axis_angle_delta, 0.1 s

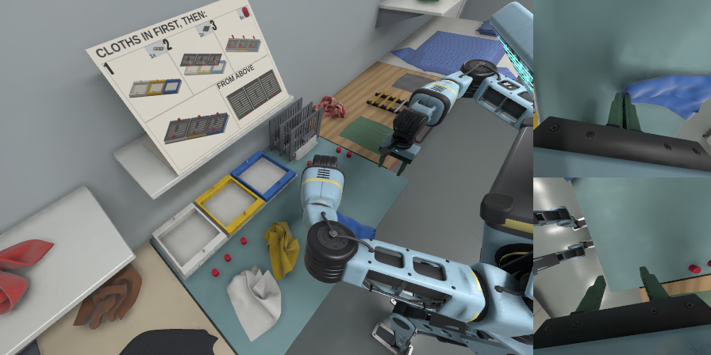R 412 -113 129, 0 0 -100, 100 0 0, 60. L 533 151 65, -1 1 -100, -100 -2 1, 2. Base. Camera 282 596 821, 50 -42 -76, -71 -69 -9

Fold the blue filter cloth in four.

right position: 0.0 0.0 0.0
left position: 2.7 0.0 -0.4; rotation: -0.05 -0.98 0.18 0.3; gripper: 0.1
base: 0.0 0.0 0.0
